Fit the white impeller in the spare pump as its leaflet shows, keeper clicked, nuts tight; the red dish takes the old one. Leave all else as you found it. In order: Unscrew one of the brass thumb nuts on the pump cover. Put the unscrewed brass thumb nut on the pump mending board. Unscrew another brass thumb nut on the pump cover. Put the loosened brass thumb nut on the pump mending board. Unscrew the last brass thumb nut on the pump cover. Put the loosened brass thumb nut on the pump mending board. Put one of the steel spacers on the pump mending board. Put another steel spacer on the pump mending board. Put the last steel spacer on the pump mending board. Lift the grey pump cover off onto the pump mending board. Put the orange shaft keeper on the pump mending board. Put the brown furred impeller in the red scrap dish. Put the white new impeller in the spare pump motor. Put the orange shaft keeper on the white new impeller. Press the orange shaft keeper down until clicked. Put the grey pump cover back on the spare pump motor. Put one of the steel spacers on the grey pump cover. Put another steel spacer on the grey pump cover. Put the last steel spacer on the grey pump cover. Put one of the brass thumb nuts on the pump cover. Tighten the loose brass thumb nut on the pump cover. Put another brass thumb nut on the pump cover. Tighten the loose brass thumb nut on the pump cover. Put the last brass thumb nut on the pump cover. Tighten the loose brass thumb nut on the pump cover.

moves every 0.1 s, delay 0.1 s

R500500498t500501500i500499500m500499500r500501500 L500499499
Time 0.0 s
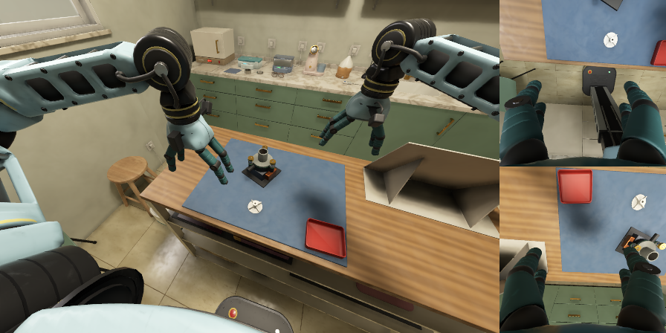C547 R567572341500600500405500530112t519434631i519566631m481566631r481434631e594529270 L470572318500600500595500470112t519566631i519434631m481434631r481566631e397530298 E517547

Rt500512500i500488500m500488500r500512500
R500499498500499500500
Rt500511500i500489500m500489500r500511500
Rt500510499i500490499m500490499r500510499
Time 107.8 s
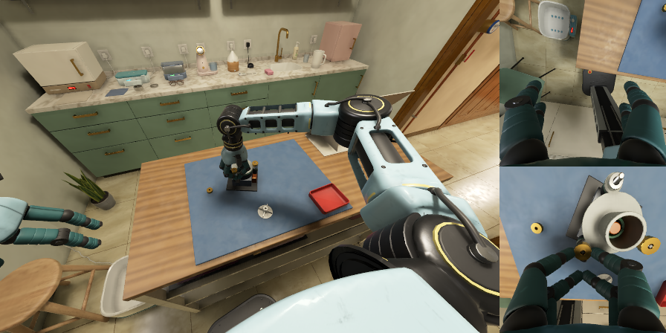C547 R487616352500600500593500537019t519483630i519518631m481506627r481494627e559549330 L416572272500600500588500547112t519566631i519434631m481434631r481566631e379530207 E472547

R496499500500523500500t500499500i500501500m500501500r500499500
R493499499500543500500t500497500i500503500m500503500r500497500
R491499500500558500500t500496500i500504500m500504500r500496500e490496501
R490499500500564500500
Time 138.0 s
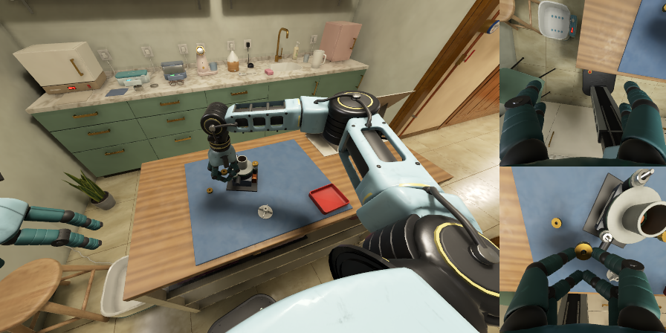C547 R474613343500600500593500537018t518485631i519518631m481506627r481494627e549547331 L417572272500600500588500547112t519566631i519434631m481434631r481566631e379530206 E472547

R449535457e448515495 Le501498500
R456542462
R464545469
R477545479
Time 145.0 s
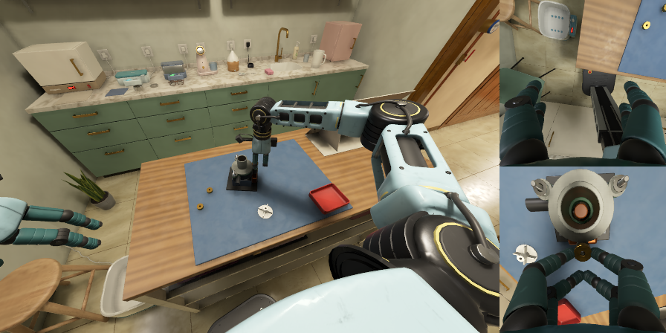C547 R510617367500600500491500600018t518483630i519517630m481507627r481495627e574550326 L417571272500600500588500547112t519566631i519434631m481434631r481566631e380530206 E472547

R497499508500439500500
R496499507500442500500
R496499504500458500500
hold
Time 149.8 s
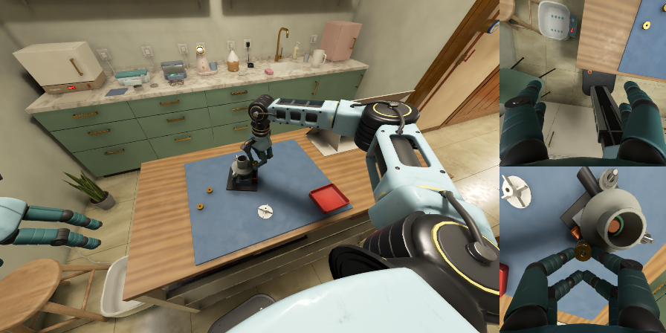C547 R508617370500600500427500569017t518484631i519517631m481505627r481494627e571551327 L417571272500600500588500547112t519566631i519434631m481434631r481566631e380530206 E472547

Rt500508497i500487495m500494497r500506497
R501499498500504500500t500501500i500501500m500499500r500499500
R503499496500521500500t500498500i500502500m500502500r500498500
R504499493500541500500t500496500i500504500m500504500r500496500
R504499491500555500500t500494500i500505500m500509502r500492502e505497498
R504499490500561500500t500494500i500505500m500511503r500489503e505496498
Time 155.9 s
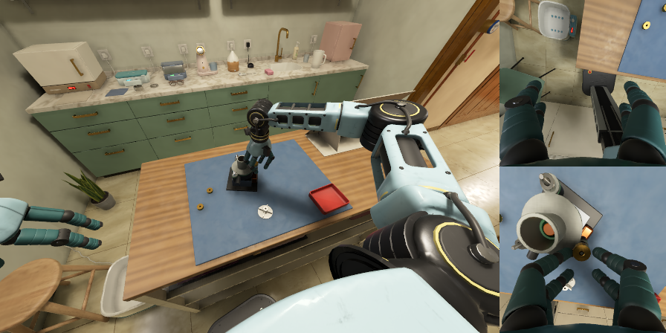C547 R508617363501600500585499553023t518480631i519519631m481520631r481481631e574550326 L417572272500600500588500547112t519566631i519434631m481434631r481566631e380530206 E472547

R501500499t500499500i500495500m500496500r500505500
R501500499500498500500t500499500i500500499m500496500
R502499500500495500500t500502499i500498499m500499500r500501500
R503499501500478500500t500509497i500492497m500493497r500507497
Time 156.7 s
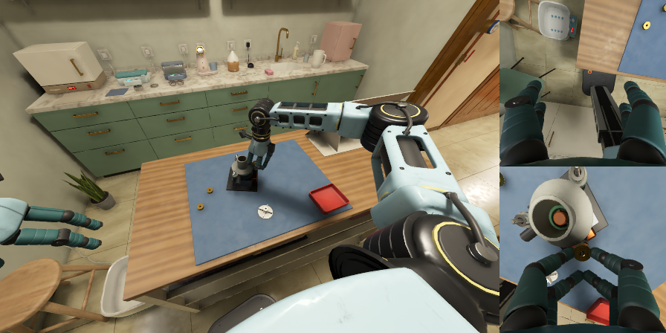C547 R510617365501600500544500590018t519483630i519517630m481507627r481495627e575550326 L417572272500600500588500547112t519566631i519434631m481434631r481566631e380530206 E472547

R502499509500438500500r500507497
R500499509500438500500
R499499509501438500500
R497499508501438501500
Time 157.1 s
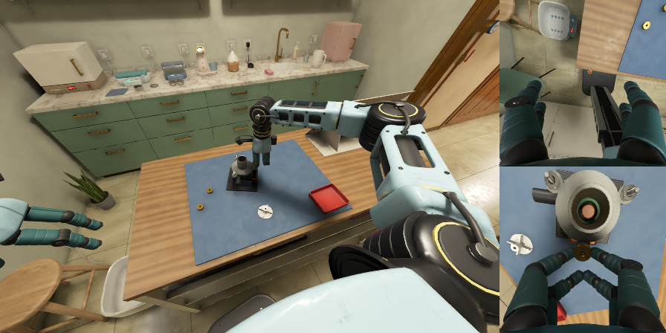C547 R510617368500600500474500597018t519483631i519517631m481507627r481495627e573550326 L417572272500600500588500547112t519566631i519434631m481434631r481566631e380530206 E472547

R496499507500441500500
R497499504500458500500
R498499502500477500500
hold
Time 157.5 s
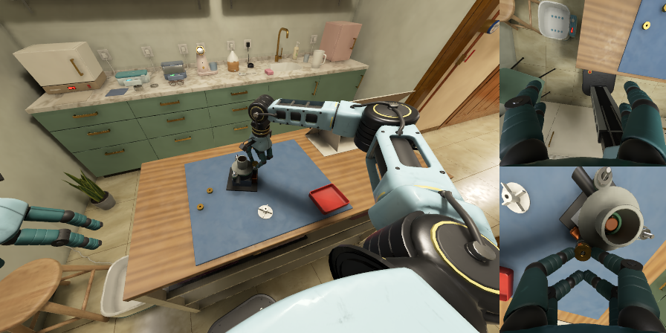C547 R509617370500600500429500570018t519483631i519517631m481507627r481495627e572551327 L417572272500600500588500547112t519566631i519434631m481434631r481566631e380530206 E472547

Rt500508497i500485494m500498499r500502499
Rt500505498i500490497m500503501r500497501
hold
R501500498t500503499i500495498m500501500r500499500
R501500498500501500500t500501500i500499500m500498499r500502499
R502500497500512500500t500498500i500502500m500500499r500500499
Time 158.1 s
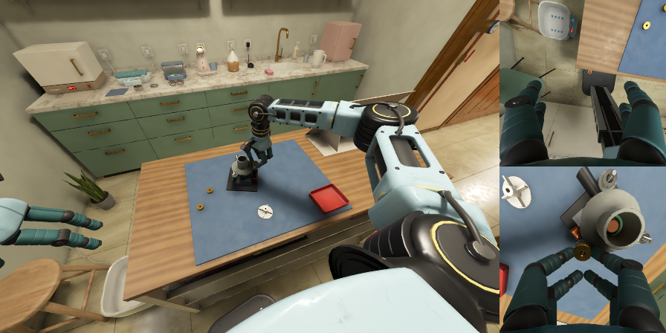C547 R509617370500600500427500569020t519482631i519518631m481509628r481493628e572551327 L417572272500600500588500547112t519566631i519434631m481434631r481566631e380530206 E472547

R504499495500531500500t500496500i500504500m500503500r500497500e502496499
R505499492500549500500t500495500i500505500m500508502r500491502
R505499490500559500500t500496500i500505500m500510503r500488503
R503499489500562500500t500498500i500501500m500510503r500489503
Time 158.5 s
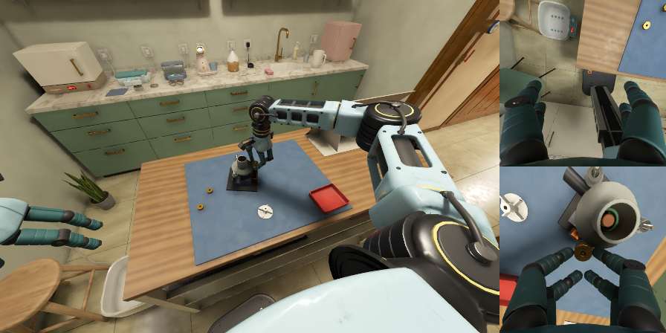C547 R510617369500600500457500590028t519478631i519522631m481512628r481489628e573550326 L417572272500600500588500547112t519566631i519434631m481434631r481566631e380530206 E472547

R502500489500562500500m500508502r500492502
R499500489500562500500r500495501
R498500489500563500500r500497501
R496499490500563500500r500498501e497496501
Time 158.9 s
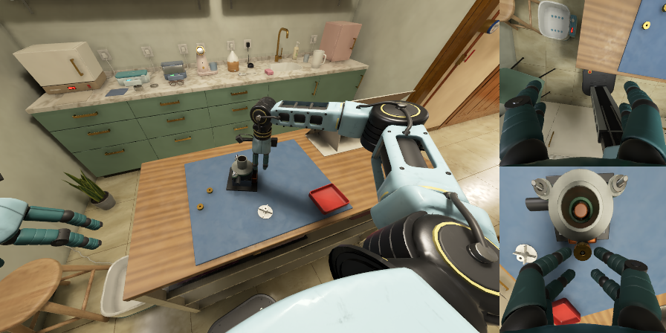C547 R510617365500600501527499596030t519477631i519523631m481521631r481479630e575550326 L417572272500600500588500547112t519566631i519434631m481434631r481566631e380530206 E472547

R494499491500563500500
R494499493500552501500
R496499495500533501500
hold
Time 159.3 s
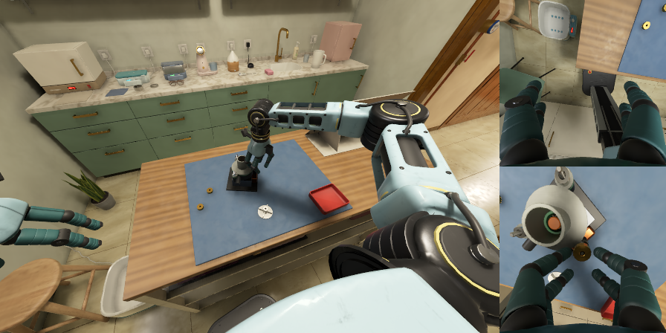C547 R508617363500600500581499559030t519477631i519523631m481522631r481478631e574550326 L417572272500600500588500547112t519566631i519434631m481434631r481566631e380530206 E472547

hold
hold
hold
R501499499500499500500t500505500i500495500m500496500r500505500
hold
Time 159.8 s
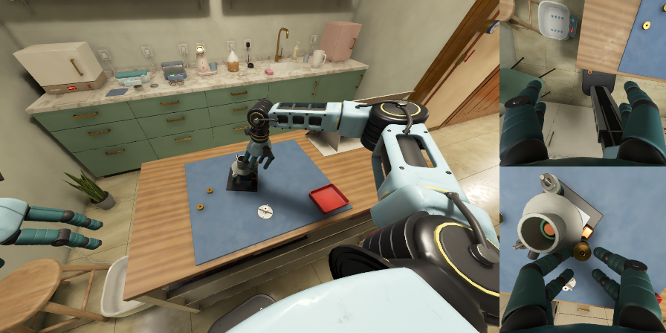C547 R508617363500600500585500552030t519477631i519523631m481522631r481478631e574550326 L417572272500600500588500547112t519566631i519434631m481434631r481566631e380530206 E472547

R501499499500498500500t500505500i500495500r500505500
R501500500500498500500t499500500i500495500m500496501r500505500
R501500500500498500500t500499500i500499500m500496501
R501500500500494500500t500503499i500496499m500498500r500503499
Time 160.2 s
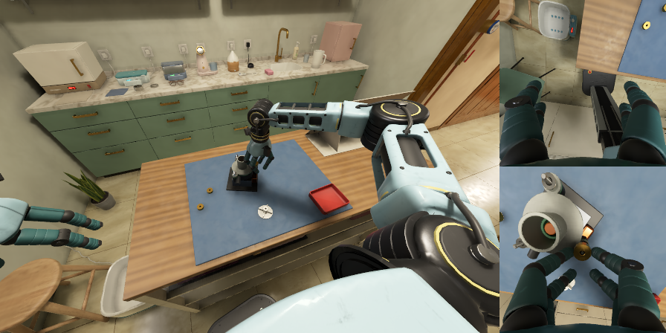C547 R508617363500600500584500554023t518480631i519519632m481517631r481484631e574550326 L417572272500600500588500547112t519566631i519434631m481434631r481566631e380530206 E472547

R503499501500478500500t500509497i500489496m500492496r500509496
R505499504500460500500t500514495i500482493m500485493r500516493
R506499506500446500500t500514495i500480491m500484492r500516492
R505499508501440500500i500480492m500489495r500512495
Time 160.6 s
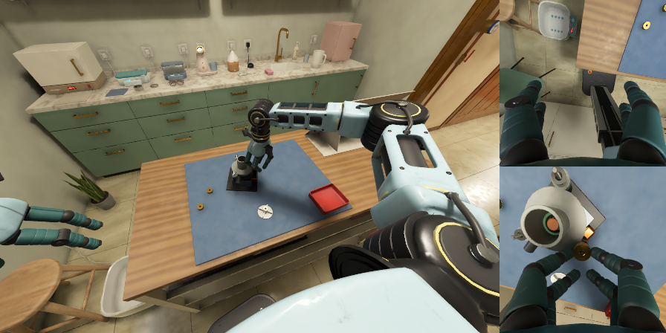C547 R509617364500600500566500575019t519482630i519517631m481508627r481494627e575550326 L417572272500600500588500547112t519566631i519434631m481434631r481566631e380530206 E472547

R504499508501439500500
R502499509501438500500i500480492e495500502
R500499509500438500500e494498502
R499499509500438500500
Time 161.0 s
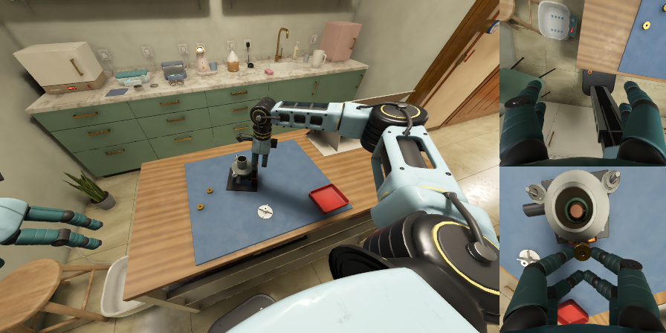C547 R510617367500600500501500600018t519483630i519517631m481507627r481495627e574550326 L417572272500600500588500547112t519566631i519434631m481434631r481566631e380530206 E472547

R497499508500438500500
R496499507501441500500
R497499504501458500500
R498499501501477500500
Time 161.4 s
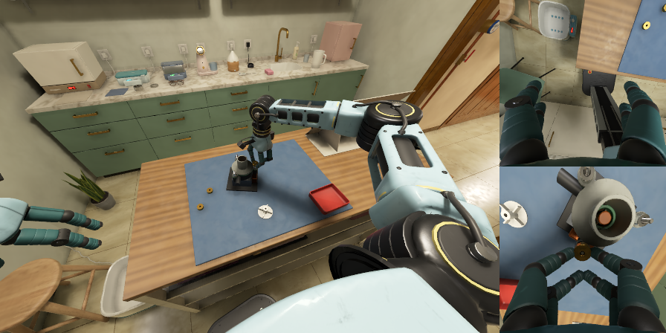C547 R509617370500600500437500577018t519483630i519517631m481507627r481495627e572551327 L417572272500600500588500547112t519566631i519434631m481434631r481566631e380530206 E472547

R500499499t500511497i500482493m500495498r500505498
Rt500507498i500488495m500500501r500499500
Rt500508498i500486495m500498500r500501500
Rt500509497i500483493m500496498r500504498
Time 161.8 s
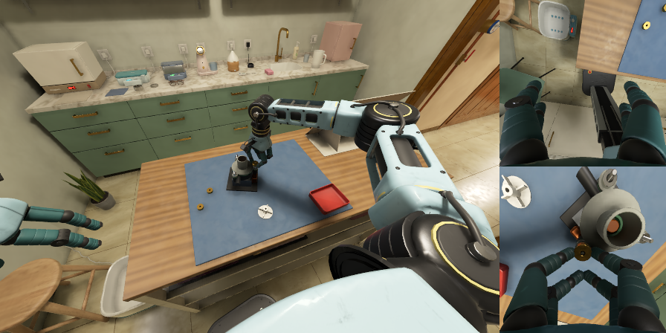C547 R509617370500600500427499569019t519483631i519518631m481507628r481494628e572551327 L417572272500600500588500547112t519566631i519434631m481434631r481566631e380530206 E472547

Rt500505499i500491497m500498499r500503499
R501499498500501500500t500499500i500499500m500500499r500501500
R502499497500512500500t500498500i500502500m500503500r500498500
R504499495500531500500t500496500i500504500m500504500r500496500
R505500492500548500500t500494500i500504499m500508501r500489501
R504500490500558500500i500504499m500510502r500488502e505498498
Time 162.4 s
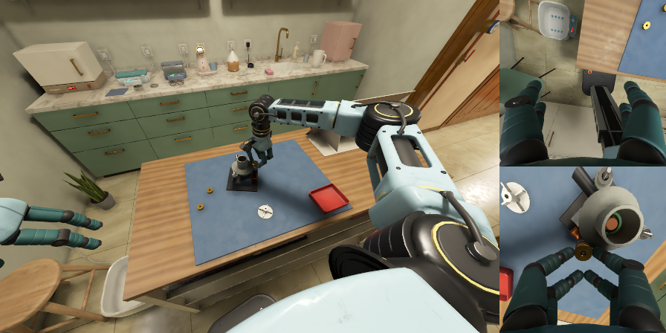C547 R509617369500600500442500582025t519480631i519521632m481510628r481492628e573551327 L417572272500600500588500547112t519566631i519434631m481434631r481566631e380530206 E472547

R503500489500562500500t500498500i500501499m500509502r500489502e505498498
R501499489500563500500m500507502r500492502e502496499
R499499489500563500500i500499500
R498499489500563501500m500503501r500497501
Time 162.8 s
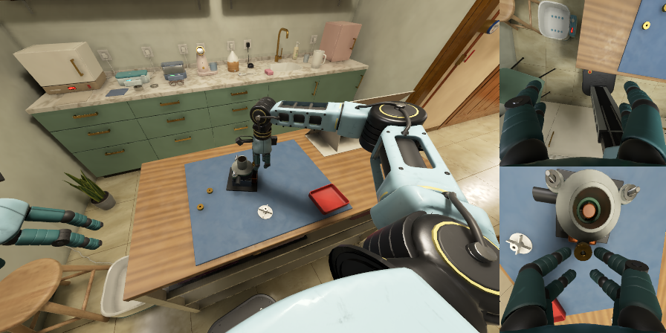C547 R510617366500600501509499600030t519477631i519523631m481520630r481480630e574550326 L417572272500600500588500547112t519566631i519434631m481434631r481566631e380530206 E472547

R496499490500563501500r500498501
R495499491500563501500
R495499493499552500500
R497500495499532500500
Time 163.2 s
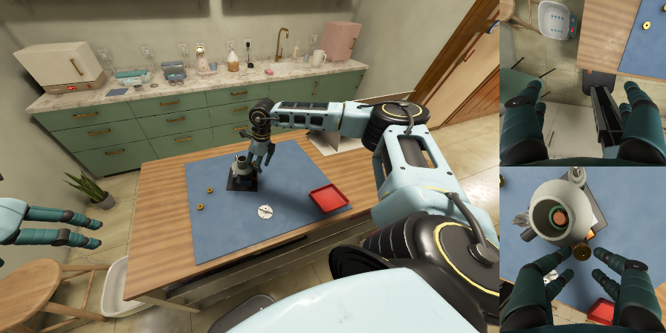C547 R509617363500600501573499568030t519477631i519523631m481522631r481478631e575550326 L417572272500600500588500547112t519566631i519434631m481434631r481566631e380530206 E472547

hold
R500500498500504500500
R500499499
hold
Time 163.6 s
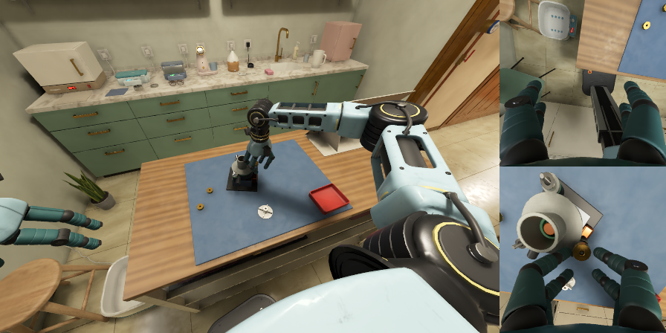C547 R508617362500600500585500553030t519477631i519523631m481522631r481478631e574550326 L417572272500600500588500547112t519566631i519434631m481434631r481566631e380530206 E472547

Rt500505500i500496500m500496500r500505500
hold
R501500499500499500500i500496500m500496500r500505500
R501500499500498500500t500499500i500496500m500496500r500505500
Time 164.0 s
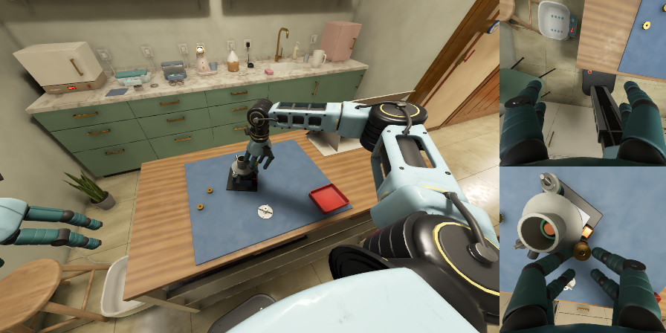C547 R508617363500600500585500553023t519480631i519520631m481519631r481482631e574550326 L417572272500600500588500547112t519566631i519434631m481434631r481566631e380530206 E472547

Ri500496500m500496500
R501500500500498500500t500503499i500498499m500498499r500503499
R501499500500494500500t500507498i500492498m500493498r500508497
R503499501500478500500i500492497
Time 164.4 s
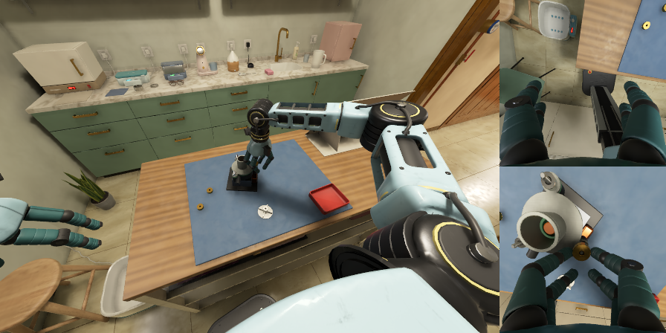C547 R508617363500600500583500555022t519480631i519518631m481515630r481486630e574550326 L417572272500600500588500547112t519566631i519434631m481434631r481566631e380530206 E472547

R505499504501460500500t500507498m500494498e500498500
R506499506501446500500i500491497r500504498e502498499
R505499508500440500500t499508498i500489496m500496498r500504498e499497500
R504499508500439500500t499509497i500487495m500495498r500505498
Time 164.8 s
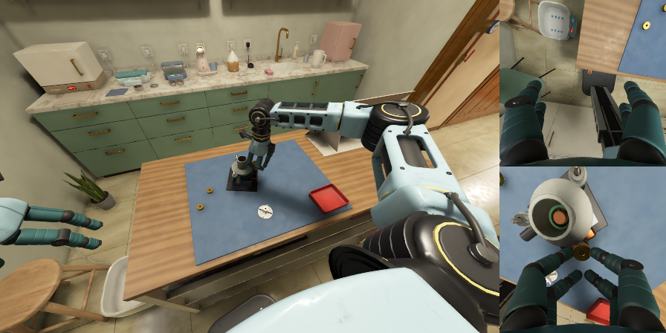C547 R510617365500600500544499590020t519481631i519518631m481509628r481493628e575550326 L417572272500600500588500547112t519566631i519434631m481434631r481566631e379530206 E472547

R502499509500438500500t500510497i500485495m500494498r500506498
R500499509500438500500t500511496i500483493m500493497r500507497
R498499508500438500500t500512496i500481492m500492496r500508496
R496499508500438500500m500492496r500508496
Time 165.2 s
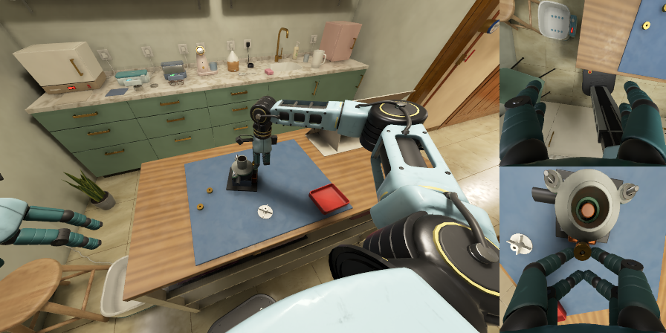C547 R510617368500600500474500597019t519482630i519517631m481507627r481495627e573550326 L417572272500600500588500547112t519566631i519434631m481434631r481566631e379530206 E472547

R496499506501441500500
R496499504501457500500
hold
hold
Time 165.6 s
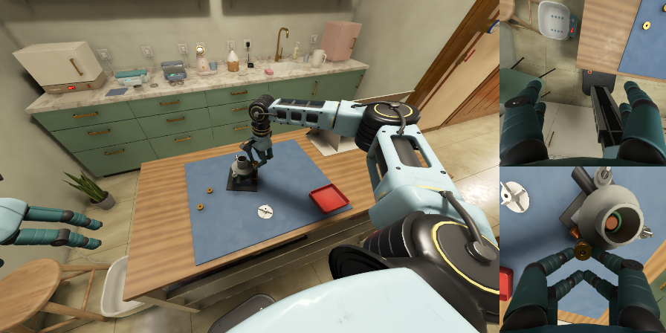C547 R509617370500600500428500570019t518483630i519518631m481507627r481495627e572551327 L417572272500600500588500547112t519566631i519434631m481434631r481566631e380530206 E472547

hold
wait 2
Rt500506498i500490496m500496498r500504498
R501499497500505500500t500501500i500500501m500499500r500499500
R503499495500521500500t500498500i500502500m500502500r500498500e502497499
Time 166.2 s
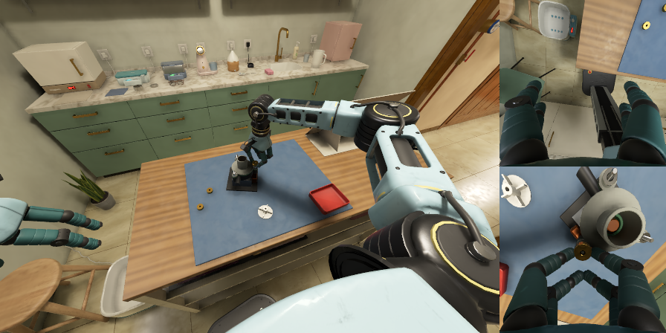C547 R509617370500600500428500569020t518483630i519519631m481507627r481494627e572551327 L417572272500600500588500547112t519566631i519434631m481434631r481566631e380530206 E472547

R504499493500541500500t500496500i500504500m500504500r500496500e503497499
R504499491500555500500t500496500m500504500r500496500e505498498
R503499490500561500500r500497500e505499498
R503500489500562501500t500499500i500501500m500508502r500491502e505498498
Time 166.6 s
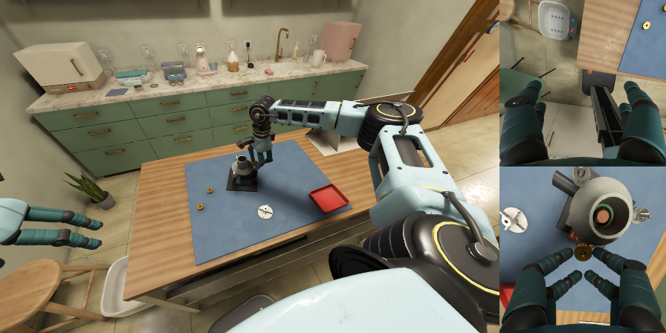C547 R510617368500600501474499596028t518479631i519522631m481511628r481490627e573550326 L417572272500600500588500547112t519566631i519434631m481434631r481566631e380530206 E472547

R501500489500563501500m500509503r500490503
R499500489500563501500t500499500m500509503r500490503
R497499489499563500500m500507502r500493502
R495499490499563500500r500495501
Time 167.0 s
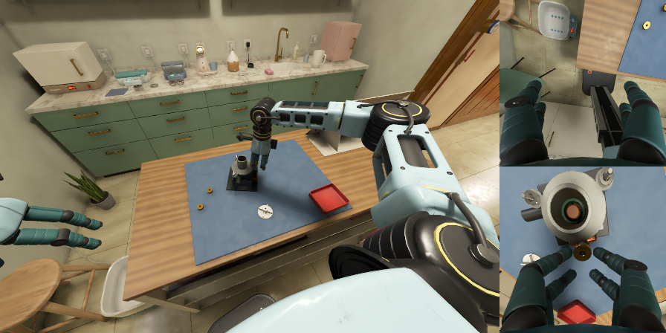C547 R509617365500600501544499590029t518478631i519522631m481520631r481481630e575550326 L417572272500600500588500547112t519566631i519434631m481434631r481566631e380530206 E472547

R494499491499559500500
R495499494500542500500
R498499497500523500500
hold
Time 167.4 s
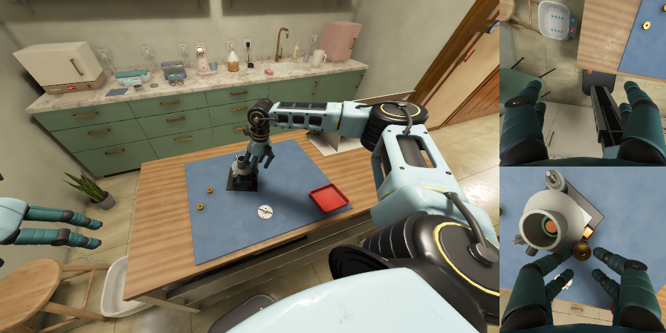C547 R508617363500600500584500554029t518477631i519522631m481522631r481478631e574550326 L417572272500600500588500547112t519566631i519434631m481434631r481566631e380530206 E472547

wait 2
R500500499
Rt500504500i500495500m500496500r500504500
R500500499500499500500
R501499499500498500500t500504500m500495500
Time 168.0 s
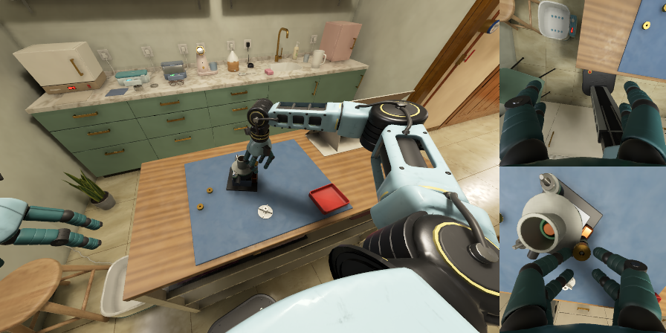C547 R508617363500600500585500553026t518479631i519521631m481521631r481479631e574550326 L417572272500600500588500547112t519566631i519434631m481434631r481566631e380530206 E472547

Rt500499500i500495500m500495500r500504500
R501499499501498500500r500504500
R501499499501498500500i500501500m500497500
R502500500500487500500t500505499i500494498m500495498r500505499
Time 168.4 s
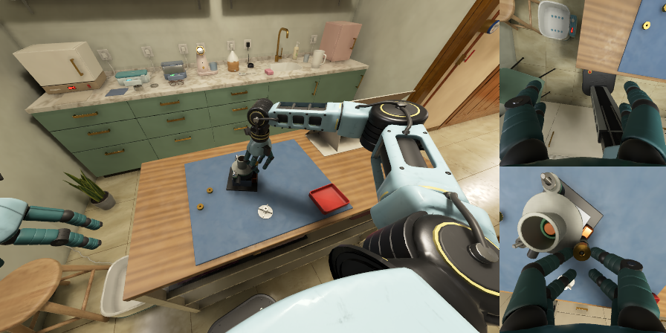C547 R508617363500600500584500554022t518479631i519517631m481516631r481484631e574550326 L417572272500600500588500547112t519566631i519434631m481434631r481566631e380530206 E472547

R504499502500469500500t500510497i500486494m500488495r500511495
R505499505500452500500t500514495i500480491m500483492r500516492e500499500
R506499507500442500500t500512496r500513494e500499500
R505499508500439500500t500513496i500480492m500491496r500509496e497497501
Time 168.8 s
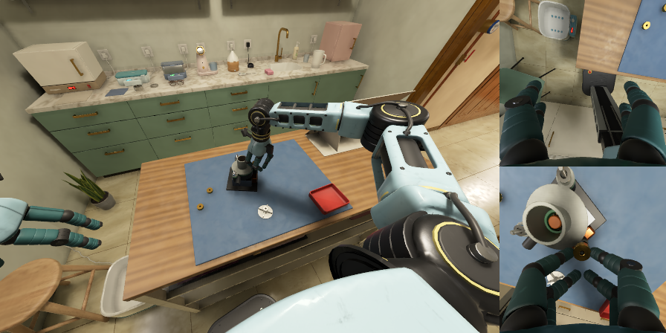C547 R509617364500600500559500581019t518482630i519516631m481505627r481493627e575550326 L417572272500600500588500547112t519566631i519434631m481434631r481566631e380530206 E472547

R503499508500438500500
R501499508501438500500t500512496
R500499509501438500500
R498499508501438500500
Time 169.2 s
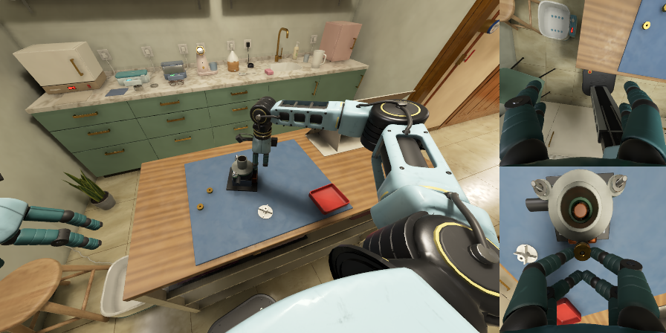C547 R510617367500600500492500600018t518482630i519517631m481505627r481493627e574550326 L417572272500600500588500547112t519566631i519434631m481434631r481566631e380530206 E472547

R496499508500438500500
R496499505500448500500
R498499503500467500500
hold
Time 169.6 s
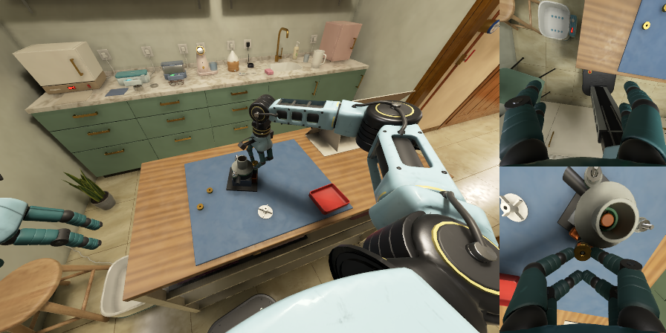C547 R509617370500600500432500574018t518483630i519517631m481505627r481493627e572551327 L417572272500600500588500547112t519566631i519434631m481434631r481566631e380530206 E472547

hold
R501499498
hold
Rt500508497i500484494m500494497r500506497
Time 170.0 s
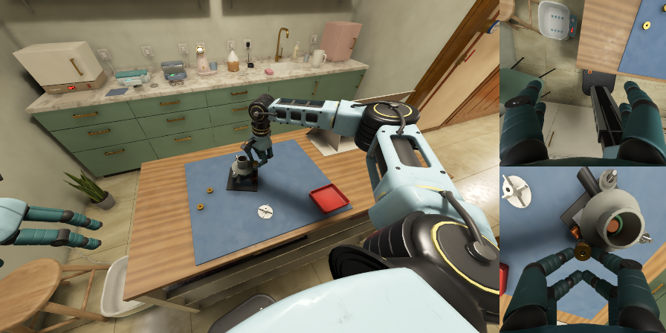C547 R509617370500600500427500568018t518483630i519517631m481505627r481493627e572551327 L417572272500600500588500547112t519566631i519434631m481434631r481566631e380530206 E472547

R501499498500501500500t500503499i500495498m500498499r500502499
R502499498500505500500t500499500i500501500m500501500r500499500
R503499496500522500500t500497500i500503500m500503500r500497500
R504499493500541500500t500495500i500503500m500504500r500496500e503498499
